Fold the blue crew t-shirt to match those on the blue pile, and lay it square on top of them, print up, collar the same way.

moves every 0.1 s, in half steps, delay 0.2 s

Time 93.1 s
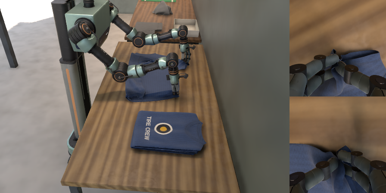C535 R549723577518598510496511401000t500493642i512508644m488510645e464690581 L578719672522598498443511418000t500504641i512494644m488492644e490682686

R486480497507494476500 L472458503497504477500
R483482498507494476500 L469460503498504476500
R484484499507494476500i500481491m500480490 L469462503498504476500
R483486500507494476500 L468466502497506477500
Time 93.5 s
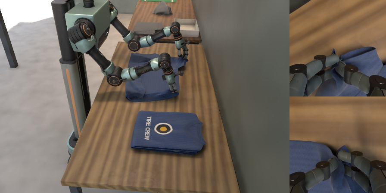C535 R547719577535592516502516401000t500493642i512508644m488509645e456697579 L573710673538592495443519420000t500504641i512494644m488492644e482691687

R482486499504496476500 L466468504497506477500
R482488499502496474500t500523486 L465470505495506479500
R480488500499496475500 L463470504495506479500
R477488500499496475500 L460472504495506479500
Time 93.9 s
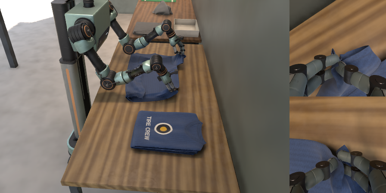C535 R544716577550584521509519402000t500493642i512508644m488509645e446702577 L567703673552585491444527422000t500504641i512494644m488492644e473698689

R476488502499498475500 L458474504495504479500
R476488502501498473500 L456474505495506479500
R476490502501498473500 L455478507497506480500
R476492502499496475500 L453482505495506479500
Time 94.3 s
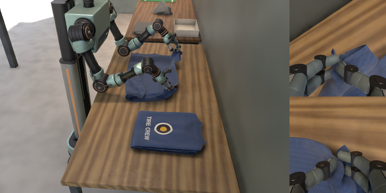C535 R540713577565572522515516402000t500493642i512508644m488509645e432707576 L558697674565574486445533423000t500504641i512494644m488492644e460704693

R476494502499496475500 L452488504494506480500
R477496500499498475500 L453492505494506480500
R476500502499498475500 L452498507495504482500
R477500503498498476500 L451502505495504485500i500516492
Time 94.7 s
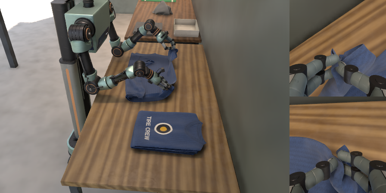C535 R536712577577559524520513403000t500493642i512508644m488509645e419710574 L549694675575563480447538424000t500504641i512494643m488492644e446708700

R477502500498500479500 L449506504497506486500
R477502500498500479500 L449510504497506486500
R479502502498500479500 L448514505495504485500
R479502502497500480500 L448514505494504486500
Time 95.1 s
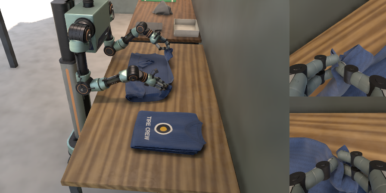C535 R532712578584548523522509403000t500493642i512508644m488509645e410710574 L540695676580556477449542425000t500504641i512494644m488492644e434709706

R482502502498500482500 L451516505495506487500
R482502502498498482500 L452516504497506486500
R484502502498498484500 L455518504497504486500
R483504500498500490500 L458518504495500487500
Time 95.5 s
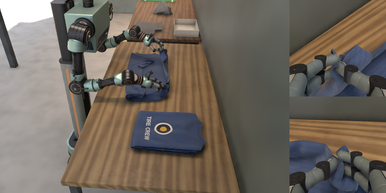C535 R528713578590536523523504403000t500493642i512508644m488509645e400709574 L530698677584547472450544425000t500504641i512494643m488492644e416706717

R484504502500502492500 L458520504494500489500
R484504502498500493500 L458522504497500489500t500480488
R487504502498500493500 L460524504497500489500
R486508500498500493500 L463530504497500489500
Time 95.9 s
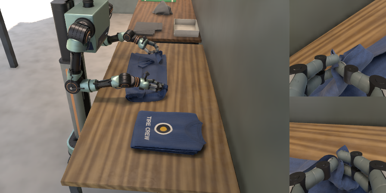C535 R525713578593530523523501403000t500493642i512508644m488509645e394708575 L522702677587538470454546424000t500504641i512494643m488492644e400700722

R489508500500500494500 L465530502497500489500i500517492m500518491
R489508500498500496500 L465530502494500489500
R490508502498500493500 L466534504494500489500
R490508502498500493500 L470532502496500490500
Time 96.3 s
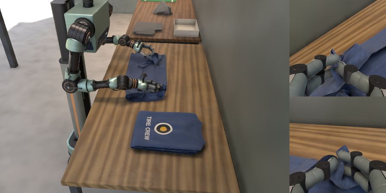C535 R523715579594526523524500403000t500493642i512508644m488509645e390707575 L514708678590531470458548423000t500504641i512494644m488492644e387693720

L482520502498500493500t500480488i500517491
R497502500
hold
Lm500519491
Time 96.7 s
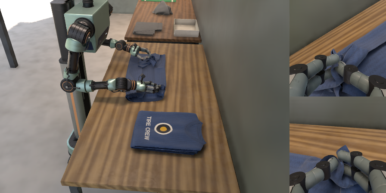C535 R521716579595523522524498403000t500493642i512508644m488509645e387707576 L509713678592524469461549422000t500504641i512494644m488492644e380688718

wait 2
L500500500
L503500500
hold
L500500500
